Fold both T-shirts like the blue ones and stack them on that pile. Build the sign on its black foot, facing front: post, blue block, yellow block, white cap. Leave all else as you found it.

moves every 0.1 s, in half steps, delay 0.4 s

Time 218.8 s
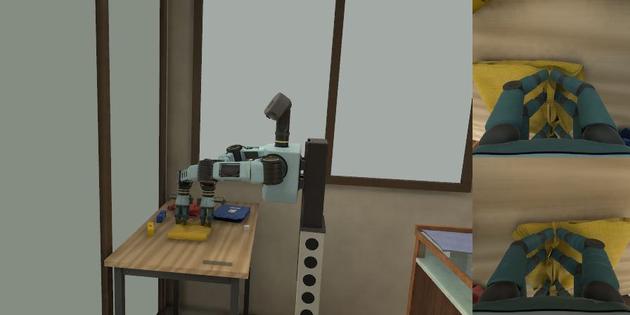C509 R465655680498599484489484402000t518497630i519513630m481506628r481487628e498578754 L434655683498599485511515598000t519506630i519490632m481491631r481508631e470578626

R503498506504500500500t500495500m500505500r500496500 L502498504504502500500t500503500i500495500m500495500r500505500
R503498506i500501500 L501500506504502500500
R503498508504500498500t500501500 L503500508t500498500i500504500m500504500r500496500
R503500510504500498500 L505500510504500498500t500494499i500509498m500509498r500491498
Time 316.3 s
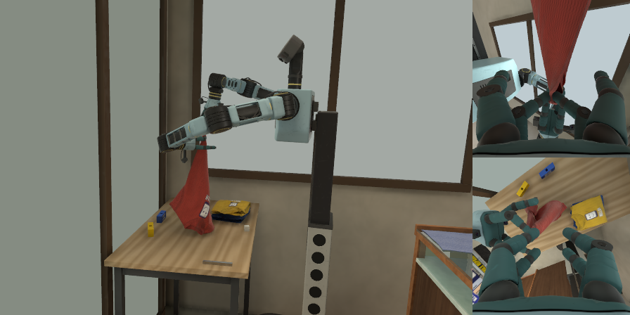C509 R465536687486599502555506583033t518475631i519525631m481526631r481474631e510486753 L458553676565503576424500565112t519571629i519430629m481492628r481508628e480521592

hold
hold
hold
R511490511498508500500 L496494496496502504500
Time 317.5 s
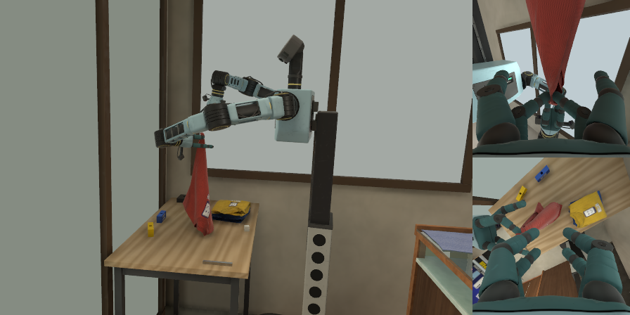C509 R469532693484599502567510573034t518475631i519525631m481526631r481474631e515483761 L455551673568514572427500569112t519571629i519430629m481492628r481508628e478516595

R523508536484544505500 L478458502478520542500
R523508536484544505500 L480458502478518542500
R521510534484544505500 L480458502478518542500
R521510532484544505500e535508541 L480460504480520542500
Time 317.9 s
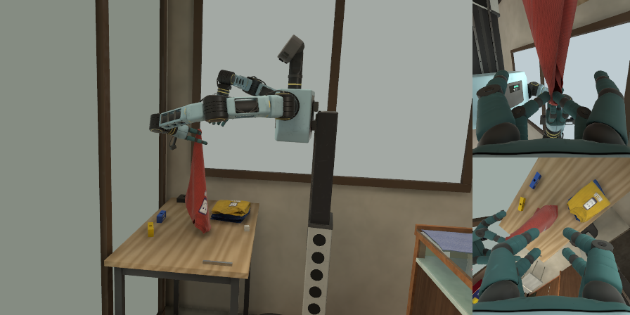C509 R473531700480598498583517554034t518475631i519525631m481526631r481474631e520484769 L450546672570535562435495576112t519571629i519430629m481492628r481508628e476508600

R519512532484542505500e535508539 L480460504480522542500
R517512532482540504500 L479462506482524543500
R518514530482540504500 L479462510484524543500
R518516528482538502500 L479462514484524545500
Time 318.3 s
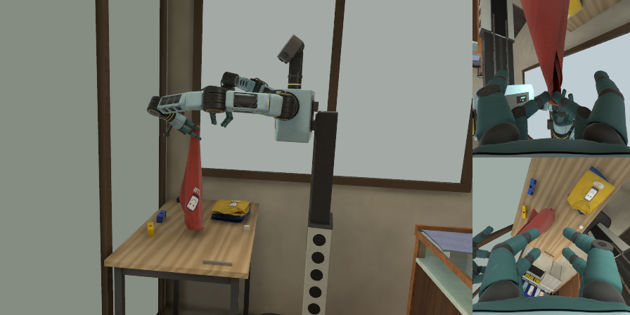C509 R476532705477597494592524531034t518475631i519525631m481526631r481474631e525486776 L446540672565557550445491583112t519571629i519430629m481492628r481508628e475500605

R518518528482538502500 L479462516486524545500
R516520525482538502500 L480464518486524545500
R514522525482538502500 L480466518486524543500
R512524525480538502500 L483468517484524543500
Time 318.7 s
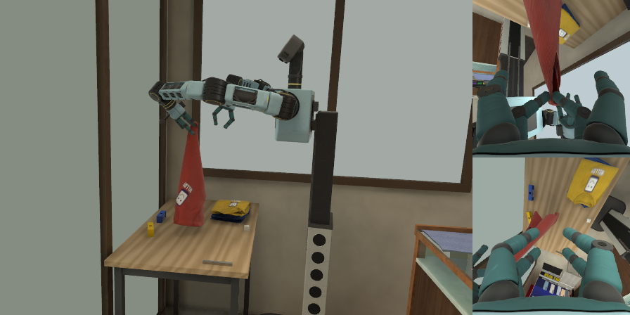C509 R478534709473596491596528508034t518475631i519525631m481526631r481474631e530488782 L442535673556575536458488590112t519571629i519430629m481492628r481508628e476493611

R508526525480538504500 L485468517484524543500
R506526525478538504500 L487470517486524543500e518456526
R506528525475536506500 L489472515488522545500
R504530524473534508500 L491474513490522545500
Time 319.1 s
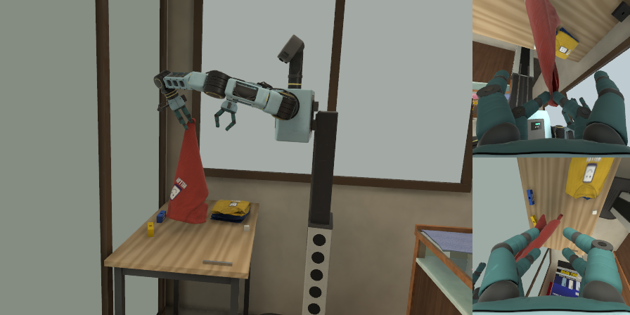C509 R480538714469594487595529485034t518475631i519525631m481526631r481474631e536491787 L438530676540588523473487595112t519571629i519430629m481492628r481508628e477486617

R504534524473534508500 L491476511490522545500
R502536522473534508500 L491476511490522545500
R500538522473534508500 L493478511490522545500
R498538522473532508500 L493480511492522543500
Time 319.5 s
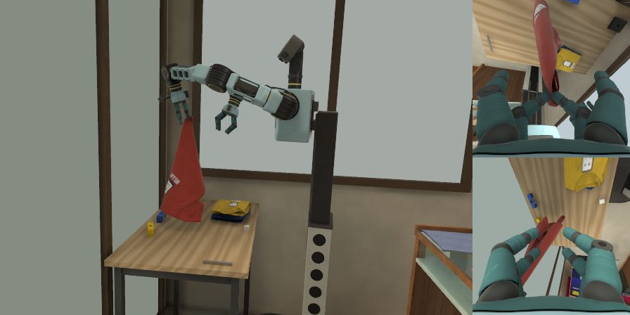C509 R480542717464592482589528463034t518475631i519525631m481526631r481474631e542496792 L435526678521597512487490599112t519571629i519430629m481492628r481508628e480479619

R498538520475528508500 L495484510493520540500
R499532516479524506500 L497486508493516534500
R499524512484518505500 L499490506496512526500
R499516506490512503500
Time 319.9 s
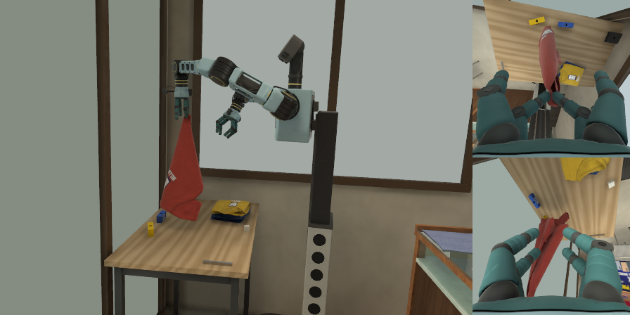C509 R480548721457587476579524444034t518475631i519525631m481526631r481474631e550501796 L433523680498600505501495600112t519571629i519430629m481492628r481508628e483473617

L502496500499504508500
hold
hold
hold
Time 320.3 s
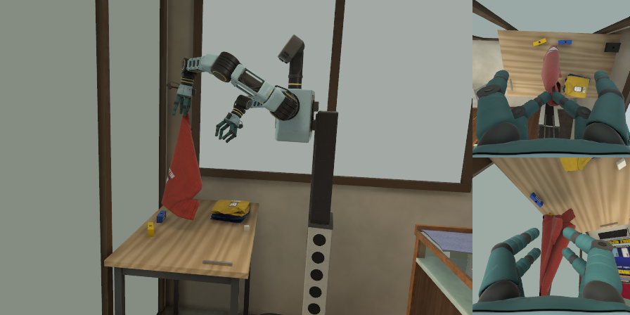C509 R479552724451583473571520432034t518475631i519525631m481526631r481474631e555504798 L431521682482598502510499599112t519571629i519430629m481492628r481508628e484470616

hold
hold
hold
R501498494e492490497 L503498494
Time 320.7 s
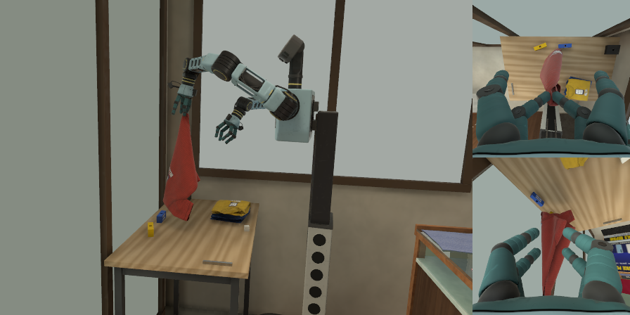C509 R479553724450582472570519431034t518475631i519525631m481526631r481474631e556505798 L431521682479598502511500599112t519571629i519430629m481492628r481508628e485470616

Re494492499
hold
L503500494
hold
